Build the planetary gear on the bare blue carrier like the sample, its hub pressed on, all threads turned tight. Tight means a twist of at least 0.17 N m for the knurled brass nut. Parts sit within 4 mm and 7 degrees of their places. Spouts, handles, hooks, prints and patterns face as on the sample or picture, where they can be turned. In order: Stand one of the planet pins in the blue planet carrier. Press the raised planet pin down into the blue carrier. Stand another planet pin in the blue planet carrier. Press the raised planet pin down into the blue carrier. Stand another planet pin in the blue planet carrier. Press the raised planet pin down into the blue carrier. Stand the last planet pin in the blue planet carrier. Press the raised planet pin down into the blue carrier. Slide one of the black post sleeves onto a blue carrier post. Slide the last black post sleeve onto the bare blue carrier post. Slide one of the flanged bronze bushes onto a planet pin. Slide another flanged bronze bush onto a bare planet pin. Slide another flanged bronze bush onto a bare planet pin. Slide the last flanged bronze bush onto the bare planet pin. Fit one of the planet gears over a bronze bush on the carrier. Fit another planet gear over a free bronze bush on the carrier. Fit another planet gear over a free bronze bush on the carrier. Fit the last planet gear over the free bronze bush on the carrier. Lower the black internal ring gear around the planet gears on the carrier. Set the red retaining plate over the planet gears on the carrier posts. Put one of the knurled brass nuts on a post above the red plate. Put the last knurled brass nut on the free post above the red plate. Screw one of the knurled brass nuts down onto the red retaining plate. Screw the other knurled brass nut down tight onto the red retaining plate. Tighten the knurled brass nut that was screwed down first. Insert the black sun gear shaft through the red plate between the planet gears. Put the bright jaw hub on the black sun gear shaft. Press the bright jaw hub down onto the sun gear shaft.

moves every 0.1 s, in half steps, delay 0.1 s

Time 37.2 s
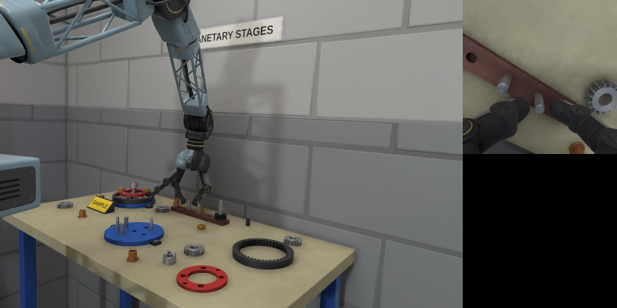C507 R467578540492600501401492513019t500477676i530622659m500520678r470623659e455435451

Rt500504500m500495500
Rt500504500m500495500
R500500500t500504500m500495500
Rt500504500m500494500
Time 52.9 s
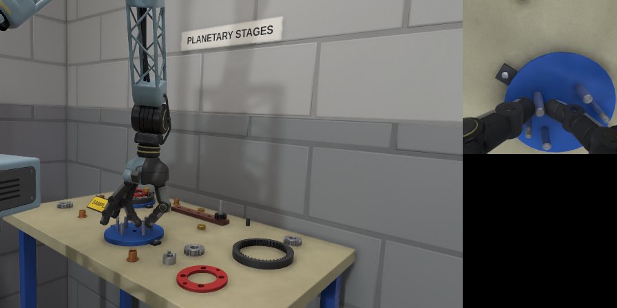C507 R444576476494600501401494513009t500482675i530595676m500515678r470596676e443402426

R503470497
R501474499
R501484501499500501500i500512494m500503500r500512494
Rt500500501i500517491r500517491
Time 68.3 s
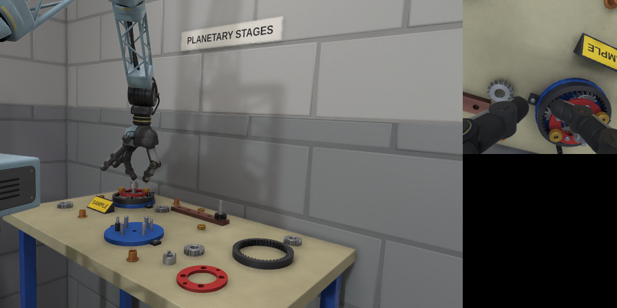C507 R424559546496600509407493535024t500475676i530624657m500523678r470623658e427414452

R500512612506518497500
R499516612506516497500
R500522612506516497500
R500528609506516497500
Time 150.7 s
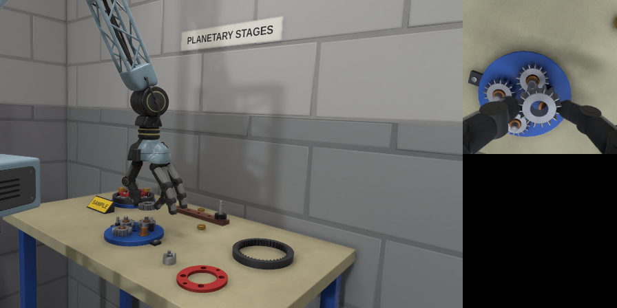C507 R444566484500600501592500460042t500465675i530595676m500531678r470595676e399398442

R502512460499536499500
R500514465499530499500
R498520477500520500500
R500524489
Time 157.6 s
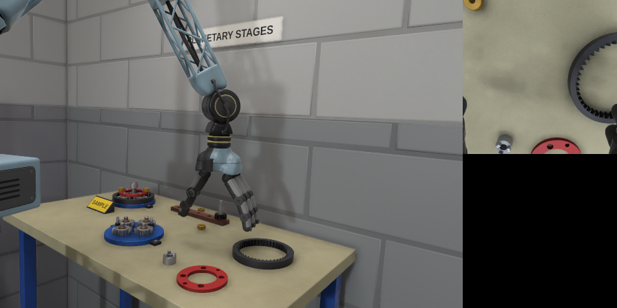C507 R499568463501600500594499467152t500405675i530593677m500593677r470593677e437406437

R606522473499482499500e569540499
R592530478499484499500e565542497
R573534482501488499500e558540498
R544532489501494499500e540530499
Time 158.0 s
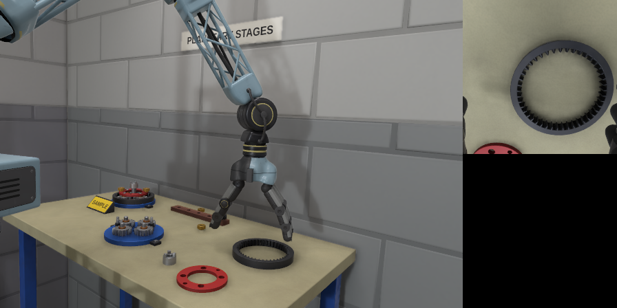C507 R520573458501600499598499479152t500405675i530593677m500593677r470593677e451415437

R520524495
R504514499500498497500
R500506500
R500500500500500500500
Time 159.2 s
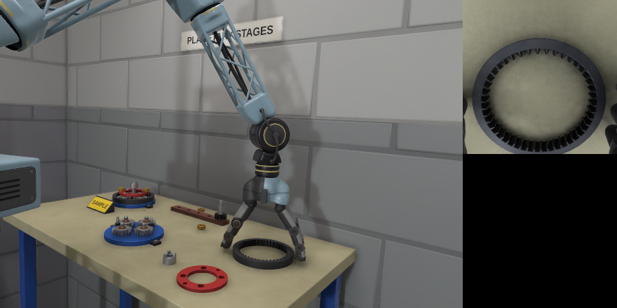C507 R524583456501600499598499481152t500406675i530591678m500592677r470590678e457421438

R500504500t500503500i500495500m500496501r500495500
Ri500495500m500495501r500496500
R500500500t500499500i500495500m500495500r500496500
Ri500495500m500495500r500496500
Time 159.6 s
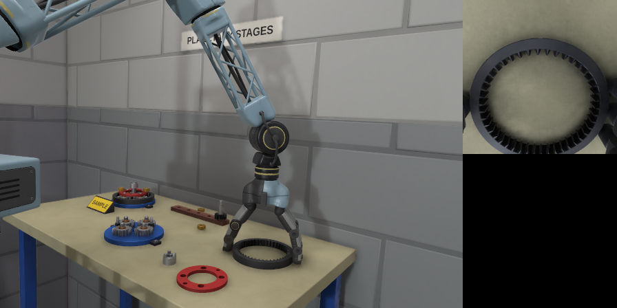C507 R524584456501600500598499481152t500410676i530582678m500586678r470582679e457421438

Ri500496500m500501500r500496500
Ri500496499r500496499
Ri500501500r500496499
Rt500507502i500497501m500495501r500498501
Rt500520506i500491503m500488503r500493503
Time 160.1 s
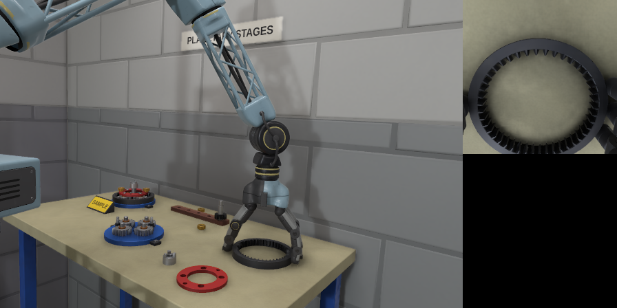C507 R524584456501600500598499481152t500409676i530580678m500587678r470578677e457421438

Rt500532507i500483503m500482504r500485504
Rt500534507i500482503m500482504r500482503
Ri500482503m500481504r500482503
Rt500533506
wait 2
R500492500
R500484500
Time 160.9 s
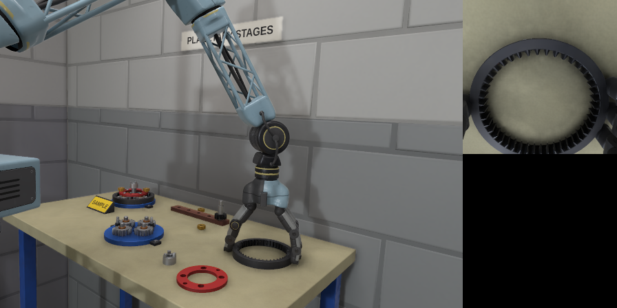C507 R524584456501600499598499481148t500413677i530578679m500584678r470578679e457421438

hold
hold
R500490500
hold
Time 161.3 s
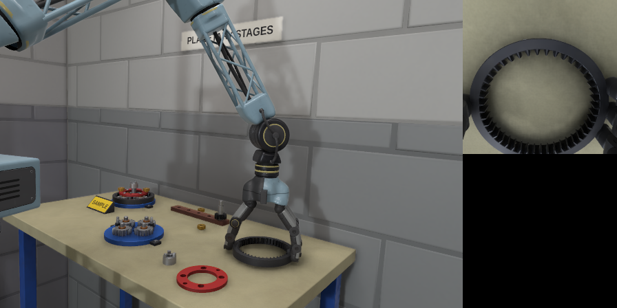C507 R524583456501600499598499481148t500413677i530578679m500584678r470578679e456420438

hold
R500488500
R497480500
R486470502
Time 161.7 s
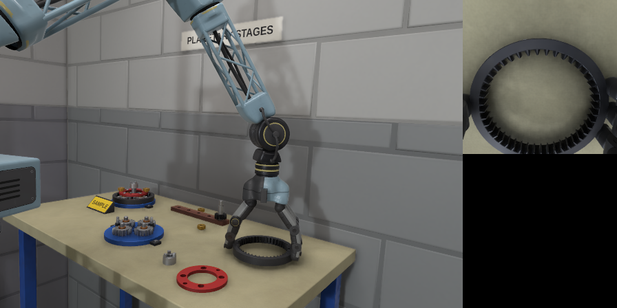C507 R524582456501600499598499481148t500413677i530578679m500584678r470578679e455419437

R470464509
R450464516
R428466520
R411468525
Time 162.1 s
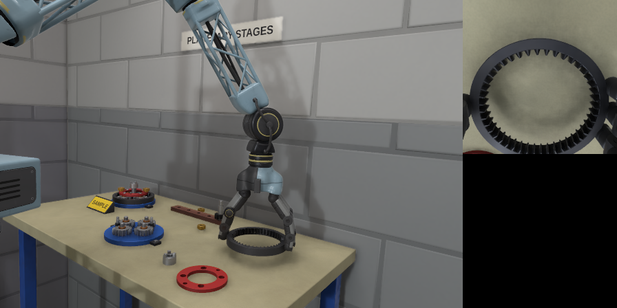C507 R516575459501600500598499481148t500413677i530578679m500584678r470578679e447412437

R401468528
R397472530
R398474531
R397476530
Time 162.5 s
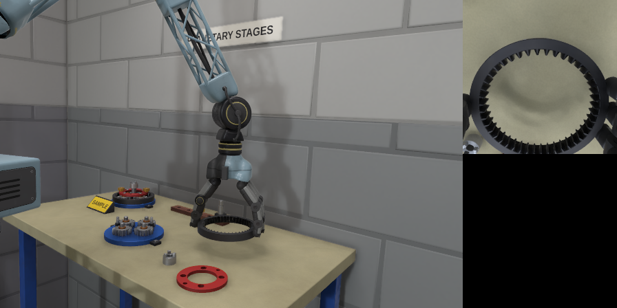C507 R498571464502600500598498481148t500413677i530578679m500584678r470578679e436406438

R395476531
R395478531
R397480530
R395484528
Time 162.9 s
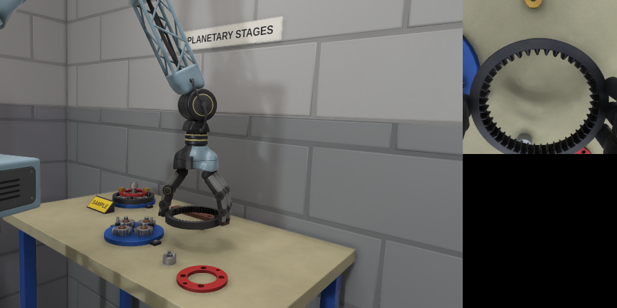C507 R474566471502600500598498481148t500413677i530578679m500584678r470578679e417399438

R397486530
R398490531
R402494530
R411500525
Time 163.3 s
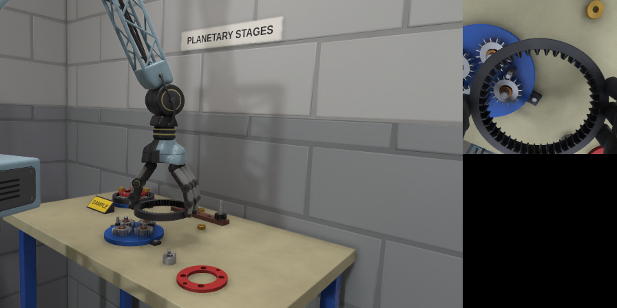C507 R455565477502600499598498481148t500413677i530578679m500584678r470578679e406396439

R423506519t500532506i500481503m500480504
R444520516
R464530511
R486534505
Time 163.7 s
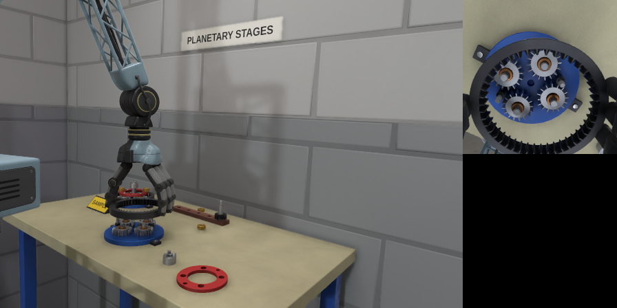C507 R437568482502600499598498481148t500413677i530578679m500584679r470578679e397398442

R497530500
R501520499
R500510500
hold
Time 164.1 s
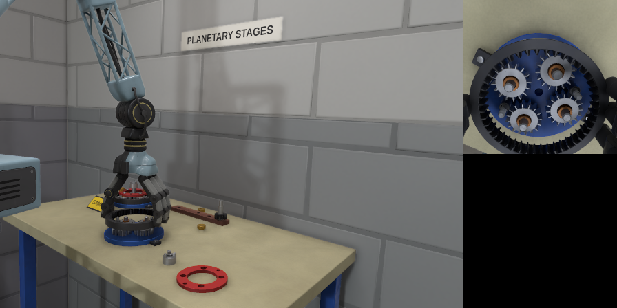C507 R436575482501600499598499481148t500413677i530578679m500584679r470578679e400401446

hold
hold
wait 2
R500498500
R500502500
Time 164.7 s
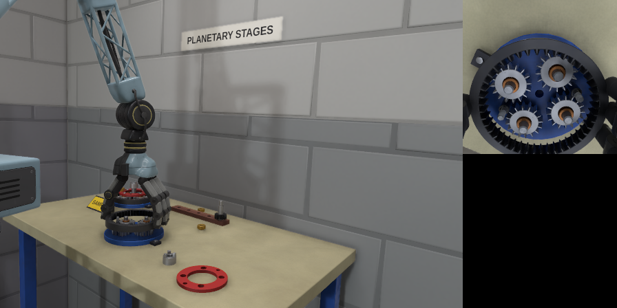C507 R436575482501600499598499481148t500413677i530578679m500584679r470578679e400401446

R500504500
R500506500
R500506500
R500506500
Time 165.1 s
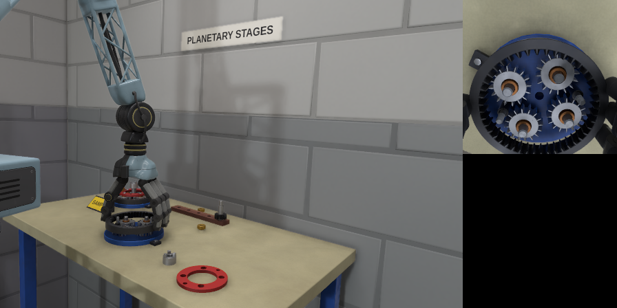C507 R436577482501600499598499481148t500413677i530578679m500584679r470578679e401403448

R500506500
R500506497
R501506499
R500506500
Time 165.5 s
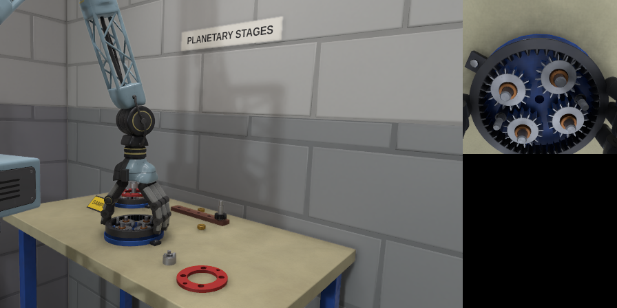C507 R436580482501600499598499481148t500413677i530578679m500584679r470578679e402404449

R500504500
R500500500
R500498500
hold
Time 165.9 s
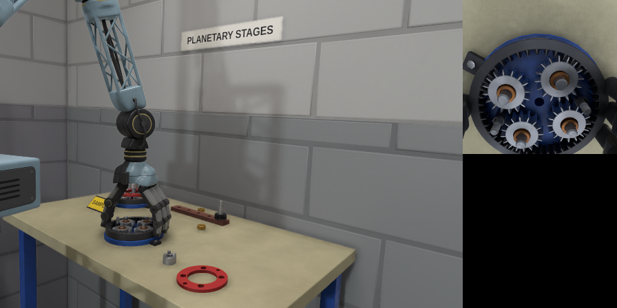C507 R436581482501600499598499481148t500413677i530578679m500584679r470578679e403405450

hold
R500502500t500516505i500491502m500490503r500491502
Rt500499500i500500501m500500501r500500501
R499500499i500501500m500501500r500501500
R499498499
Rt500500501i500501500m500501500r500501500
R500492500
R500480500t500496500i500505500m500505500r500505500
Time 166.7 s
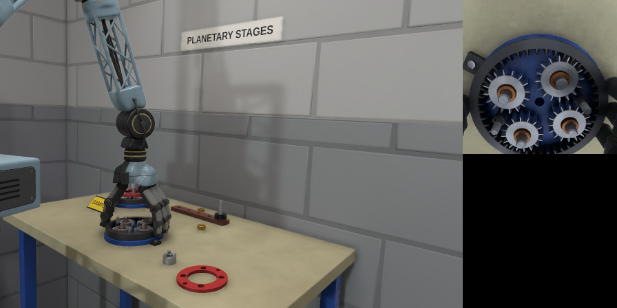C507 R436581482501600499598499481152t500409676i530580679m500586678r470580679e402405450

R501466499t500493497i500510499m500507498r500510499
R501460499t500496498i500510499m500504499r500510499
R500460500t500499499
R500460500t500501500r500503499
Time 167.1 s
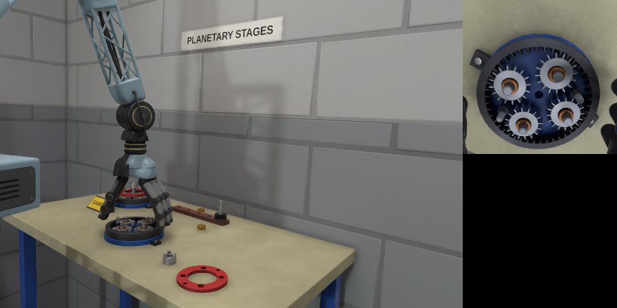C507 R436574482501600500598499481152t500405675i530591678m500592677r470591678e399400445

R499464499500500500500i500501500
R501476499
hold
hold
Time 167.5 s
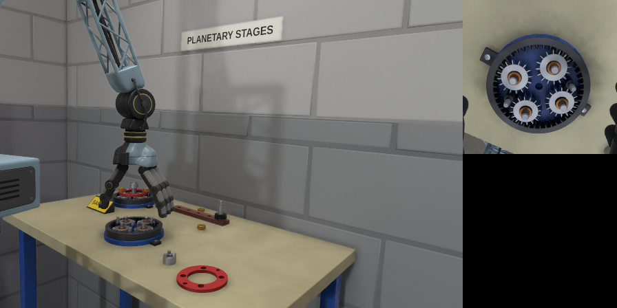C507 R436568482501600500598499481152t500406675i530592677m500592677r470592677e397397441

hold
hold
Ri500505497r500505498
Ri500516492m500499500r500515492
Rt500501501i500521489m500499501r500521488
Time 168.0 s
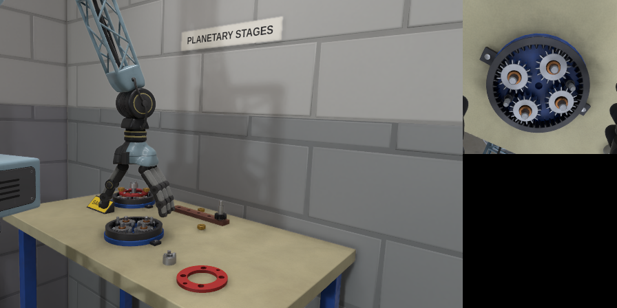C507 R436568482501600500598499481152t500406675i530593677m500592677r470593677e397397441

Ri500519488m500499501r500522486
Ri500514490r500519487
Rr500512491
Ri500507494
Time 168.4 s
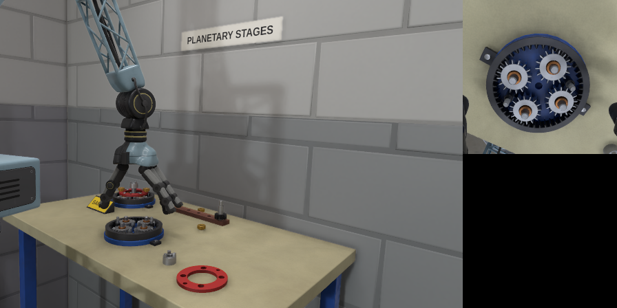C507 R436568482501600500598499481152t500407676i530616664m500591678r470622660e397397441

Ri500505496
Rt500502500i500505495m500498500
R500494500t500505500m500494500
R502488496t500508500i500503497m500491500
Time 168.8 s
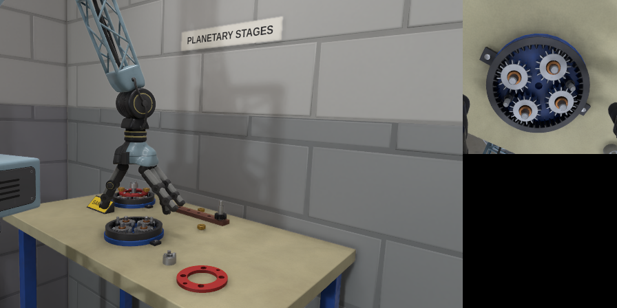C507 R436568482501600500598499481152t500408676i530622660m500590678r470622660e397397441

R510482488500504500500t500510499m500490499
R521482475500508500500t500510499m500490499
R533486462500510500500t500509499m500490499
R542490451500512500500t500507500m500490500
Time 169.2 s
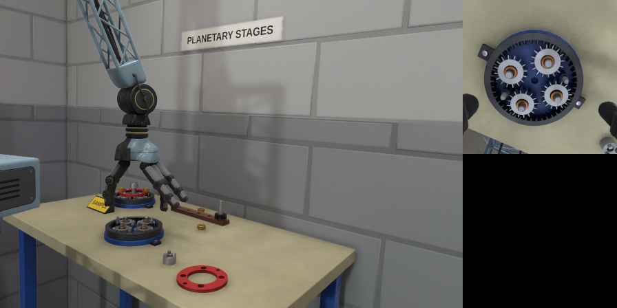C507 R439564479501600500597499478132t500420676i530625657m500576678r470622660e398394437

R551496443500516500500t500507500m500490500
R555502436500518500500t500507500m500490500
R559506435500518500500t500507499m500489500
R558508433499520501500t500508499m500489500
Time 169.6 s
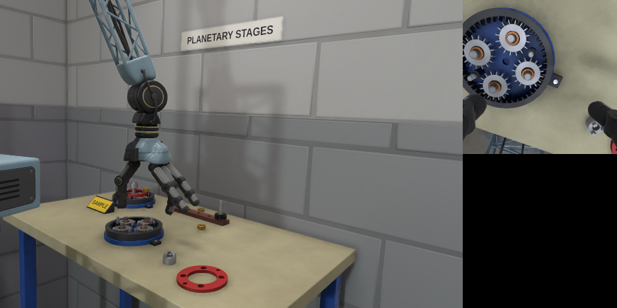C507 R450564466501600500594499466112t500429676i530625657m500563678r470622660e406392433

R558510433499520501500t500508500m500494501
R557512434500518500500t500508500m500495500
R557514434500518500500t500509500
R558516433500518500500t500502500m500499500
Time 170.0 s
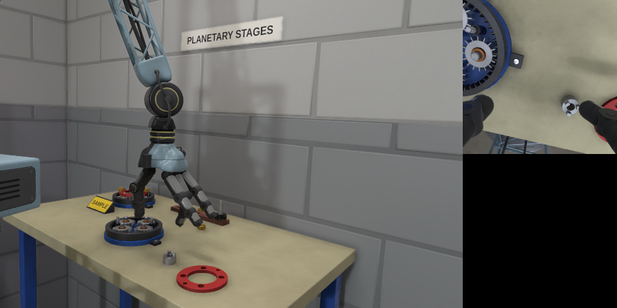C507 R462566452500600500589500454094t500437676i530625657m500555678r470622660e417393429

R557518434500518500500t500505500i500497503m500487499r500501499
R557518434500518500500t500499500i500500501m500499500r500503497
R554520437499518499500t500503500
R552520439499518499500m500502500
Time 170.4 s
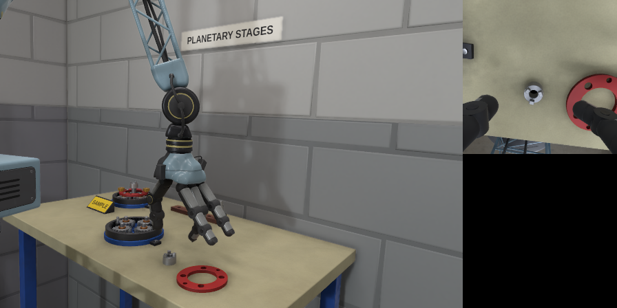C507 R474570438500600500582501442085t500440676i530624657m500549678r470621660e430395426

R546520444500516500500t500504500m500503500r500505496
R542520451500514500500i500501499
R536520459500510500500r500503497
R530518467499508499500
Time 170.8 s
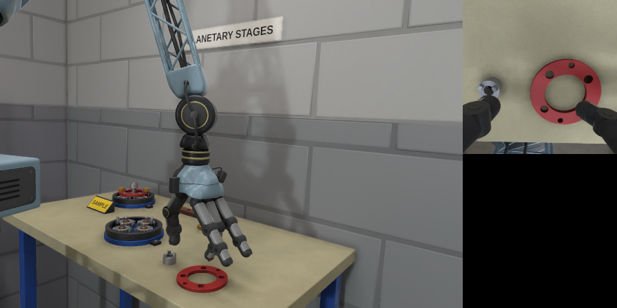C507 R484574427500600500575501433086t500443676i530623658m500553678r470625657e441398422

R522516474499508499500i500502498
R515514481500506500500
R509512489
R505508493500502500500
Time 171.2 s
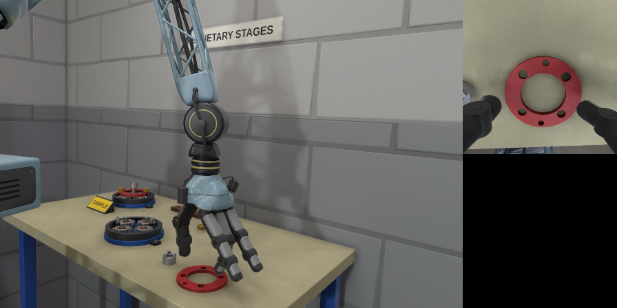C507 R488578422500600500571500430086t500444676i530623659m500553678r470625657e446401421

R501504499
hold
Ri500503497
hold
hold
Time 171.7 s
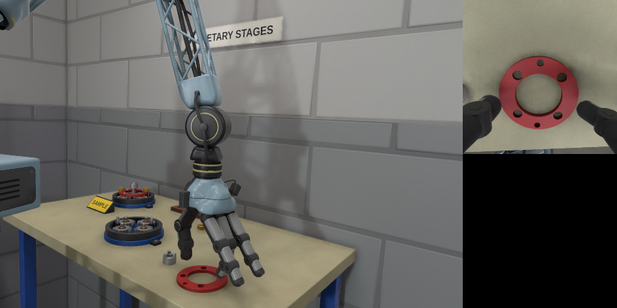C507 R489578421500600500571500430086t500444676i530623659m500553678r470625657e447401421

R500504500
R500510500
R500512500
R501512499
R500510500
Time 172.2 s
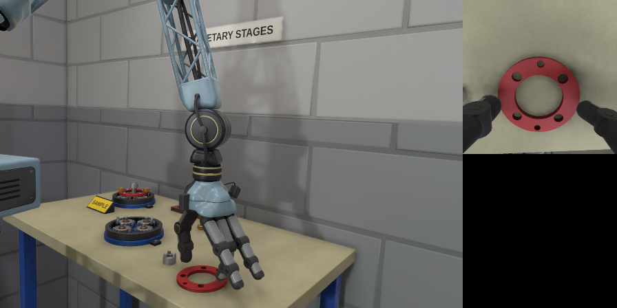C507 R489580421500600500571500430086t500444676i530622659m500553678r470625657e449403421

R500512500
R501510501
R500506500
R500504500
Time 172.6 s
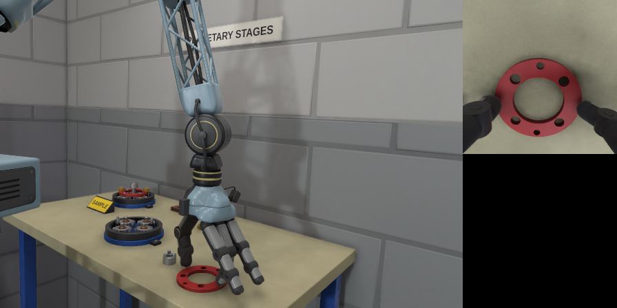C507 R489583421500600500571500430086t500444676i530622659m500553678r470625657e451404421

R500504500
R500504500
R500504500
R500504500t500501500
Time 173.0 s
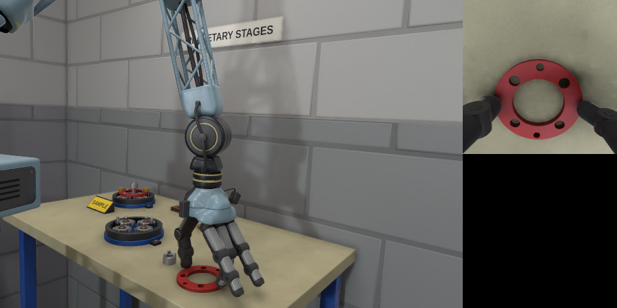C507 R489583421500600500571500430086t500444676i530622659m500553678r470625657e452404421

hold
R500500500
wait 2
Rm500500501
hold
Rt500502500
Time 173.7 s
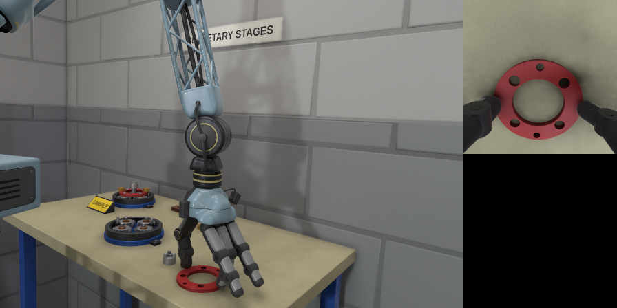C507 R489583421500600500571500430086t500445676i530622660m500554679r470625657e452404421

Rt500503500i500502498
Rt500505500
Rm500500499
Rt500505500
Rt500505500
Rt500505500
Rt500505500
Rt500505500
Rt500505500
Rt500505500
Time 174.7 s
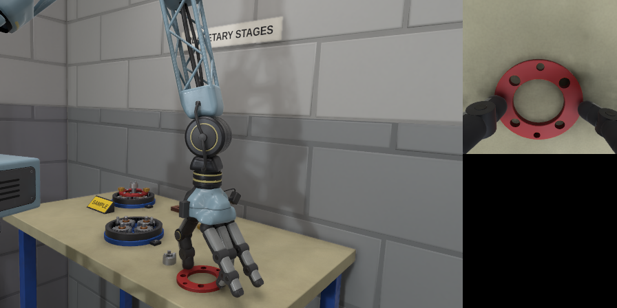C507 R489583421499600500571501430079t500452676i530621660m500554678r470625657e452404421

Rt500505500
Rt500505500
Rt500502500m500496501r500499501
Rt500507499i500501499m500487500r500495504
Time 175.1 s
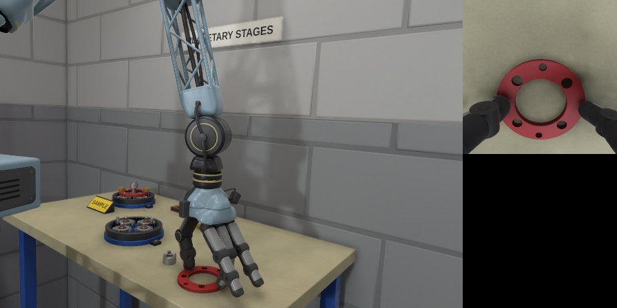C507 R489583421499600500571501430077t500455676i530621660m500555678r470625657e452404421

Rt500512498i500497503m500478498r500493506
Rt500515497i500493505m500476497r500493506
Ri500492506r500492506
Ri500492506r500492506
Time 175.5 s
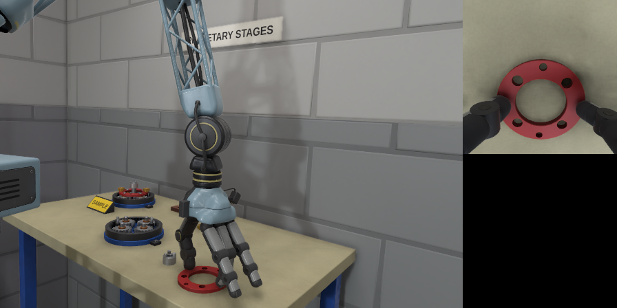C507 R489583421500600500571500430074t500455676i530616664m500552678r470618663e451404421

Ri500492505r500492506
Ri500492505r500492505
Rr500492505
R500498500i500493504r500492505
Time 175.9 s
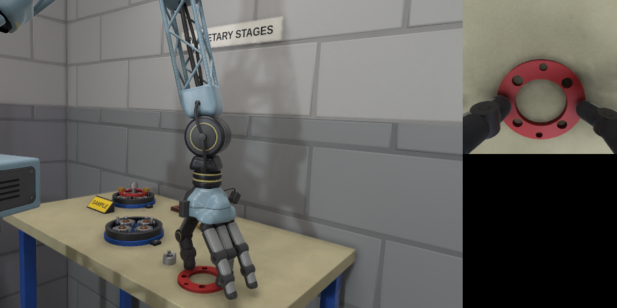C507 R489583421500600500571500430074t500455676i530606671m500552678r470608670e451404421

R500486500r500492505
R497472503500496500500
R490460509500488500500i500496502r500497501
R481460520500476500500
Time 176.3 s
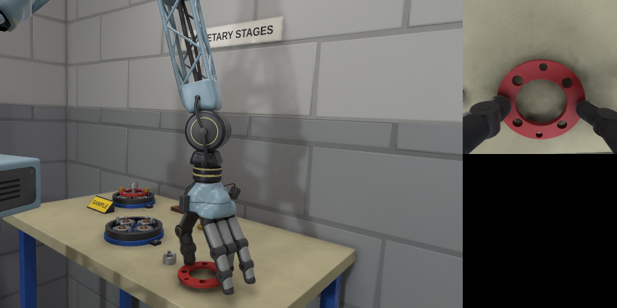C507 R488578422500600500574500432074t500455676i530600674m500552678r470599675e446401421

R476468527500468500500r500499500
R472478531500464500500i500498501r500497501
R470484533500462500500
R472486534500460500500
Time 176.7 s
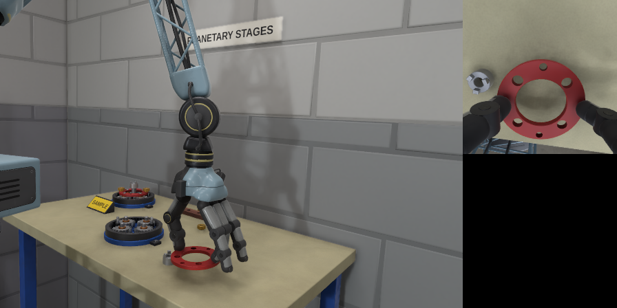C507 R483573429500600500588500453074t500455676i530597676m500552678r470597675e439397421

R472486534500460500500
R472486534500462500500
R470488533500462500500
R470488533500462500500
